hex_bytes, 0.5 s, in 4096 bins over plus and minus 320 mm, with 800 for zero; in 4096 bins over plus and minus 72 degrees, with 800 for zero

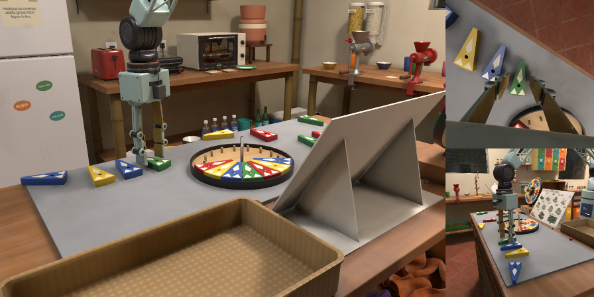R -215 379 1011, 0 100 0, 53 0 85, 62. Base. Camera 431, 0 34 94, 100 1 0

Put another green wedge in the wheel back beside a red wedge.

800800800800800800D6E800800800
